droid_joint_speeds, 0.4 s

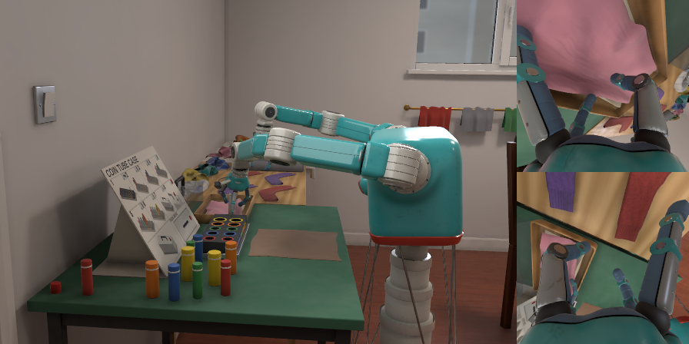R joints 90 58 -64 81 91 -95 -126, 571 -278 144, 11 0 -99, -97 21 -11, 50, tips 0 -32 123, 93 0 111, 0 32 123, -95 0 109. L joints 103 16 -94 54 -74 51 70, 609 -73 47, 27 -35 -90, 95 26 19, 34, tips 0 24 123, 96 0 108, 0 -24 123, -96 0 108. Torso joints 309. Base. Camera 84 1556 481, 25 -95 -19, -97 -26 1

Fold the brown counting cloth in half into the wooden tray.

[0.00, 0.00, 0.00, 0.00, 0.00, 0.00, 0.00, 0.60, 0.000, 0.000, 0.000, 0.000, 0.000, 0.000, 0.000, 0.000, 0.000, 0.000, 0.000, 0.000, 0.13, -0.01, 0.04, -0.08, 0.04, 0.17, -0.09, 0.72, 0.000, 0.000, 0.000, 0.000, 0.000, 0.000, 0.000, 0.000, 0.000, 0.000, 0.000, 0.000, 0.000, 0.000, 0.000, 0.000]
